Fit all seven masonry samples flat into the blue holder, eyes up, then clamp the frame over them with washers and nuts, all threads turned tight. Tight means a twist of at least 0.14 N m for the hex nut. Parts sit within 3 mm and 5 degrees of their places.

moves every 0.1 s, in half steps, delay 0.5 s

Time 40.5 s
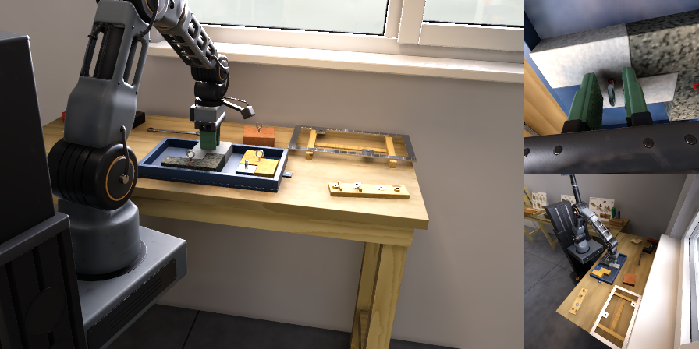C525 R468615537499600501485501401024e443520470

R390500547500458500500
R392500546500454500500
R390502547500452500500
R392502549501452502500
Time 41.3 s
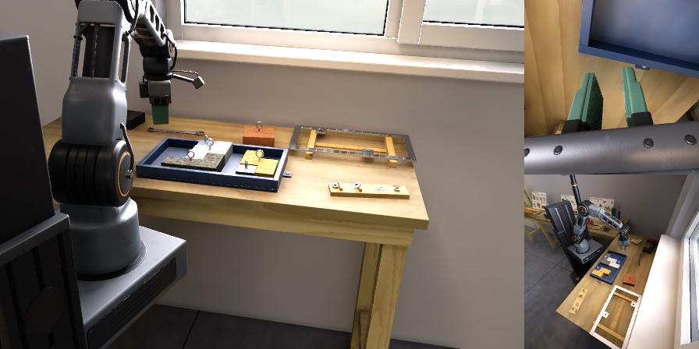C525 R431606553500600500531500405024e432522474

R392502546501460502500
R397504546500466500500
R406510542500472500500
R434514530501480502500
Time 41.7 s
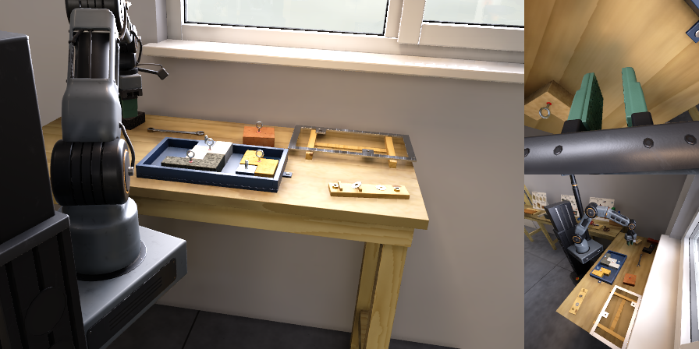C525 R407606563501600499564499423024e423528483

R461514517501488502500
R484508508
R495504503
hold
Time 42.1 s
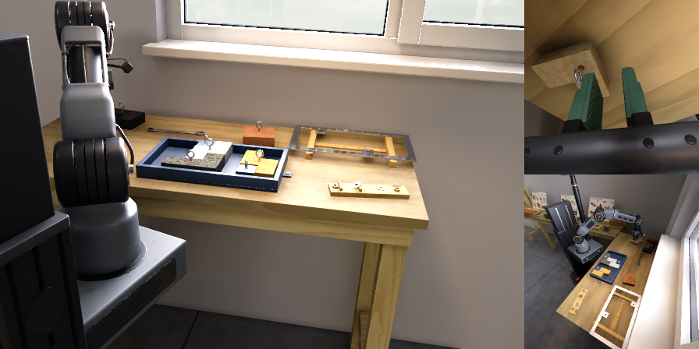C525 R384606573501600499583499444024e412539493

hold
hold
R503508501
R501520502
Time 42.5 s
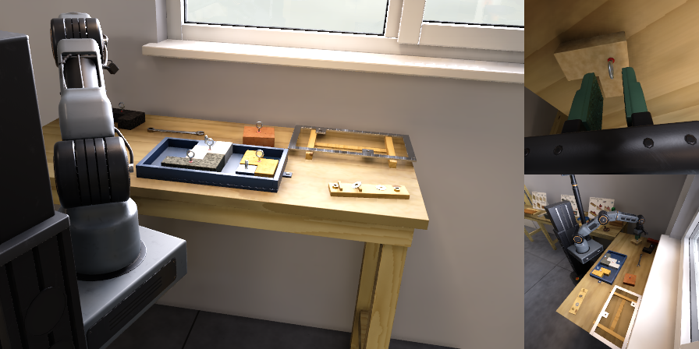C525 R376609576500600500587500451024e407548498

R500536500
R500544500
R500538500
R500526500
R500512500
hold
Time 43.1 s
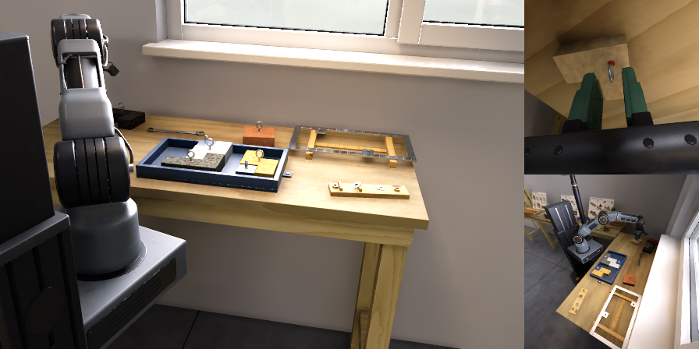C525 R376611577500600500587500451024e407548499

hold
R500500500500500500476
hold
hold
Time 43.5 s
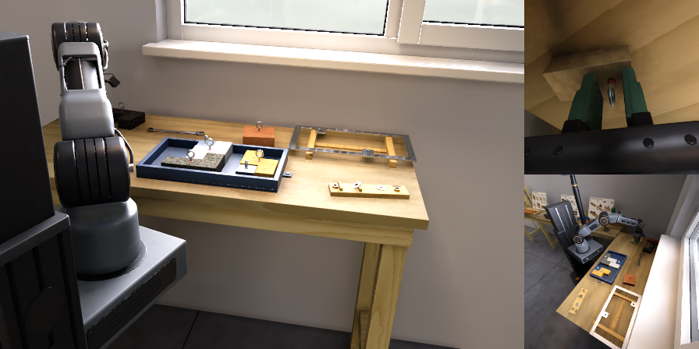C525 R376619577500600500587500450024e406550500

hold
hold
hold
hold
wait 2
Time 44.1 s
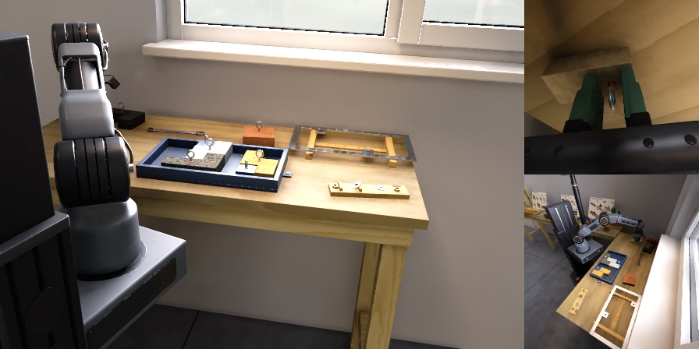C525 R376619577500600500587500450018e406551500

hold
R500484500
R500462500
R502426499500494500500
R506404494500484500500
R533416474500466500500
R563444453500448500500
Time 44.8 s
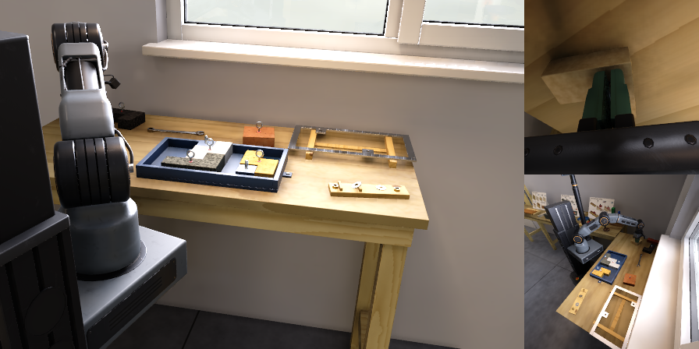C525 R376619577500600500587500451004e406550500

R576470445498438501500
R574488444498436501500
R569498448500436500500
R567498449500434500500
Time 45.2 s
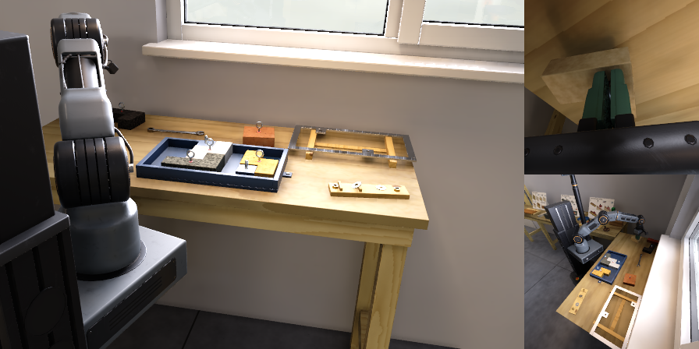C525 R377606576501600500590499456004e407547498

R565498452498434501500
R565498452497434499500
R565496452499434498500
R565496452500434500500
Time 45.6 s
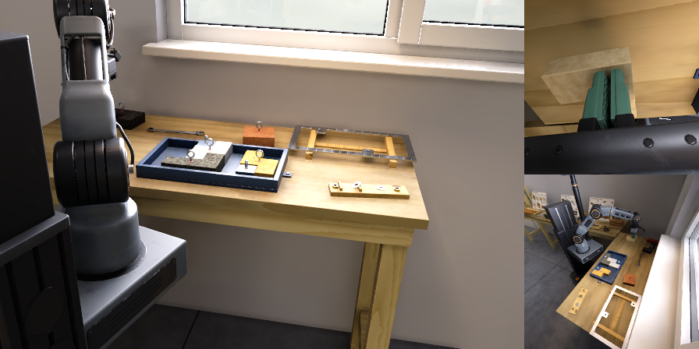C525 R391599565500600500600500498004e415531486

R566498451500436500500
R569498448499436498500
R574496442499434498500
R580500440498436501500
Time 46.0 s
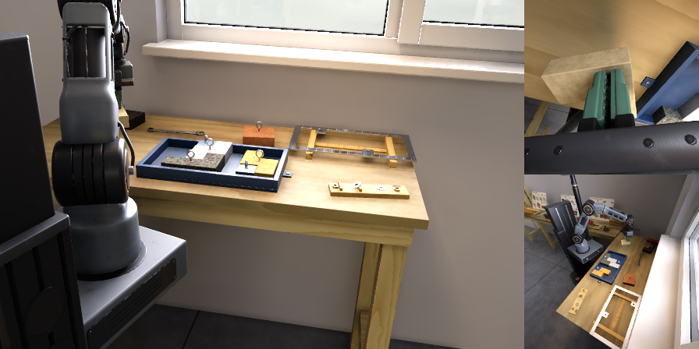C525 R406599555500600500589500547004e422523476

R577516442498448501500
R568534450499460498500
R540540470499478498500
R512534490
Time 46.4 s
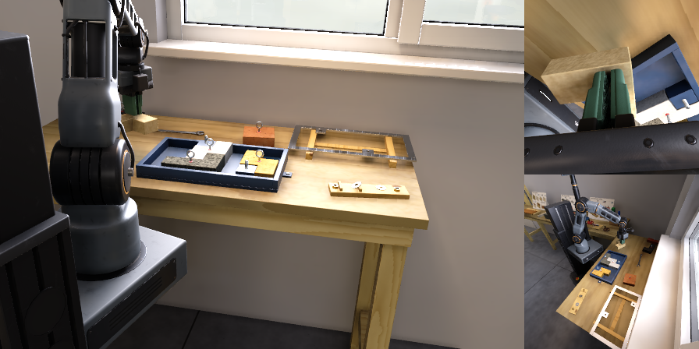C525 R420599544500600500556500583004e428517465

R500520500
R500504500
hold
hold
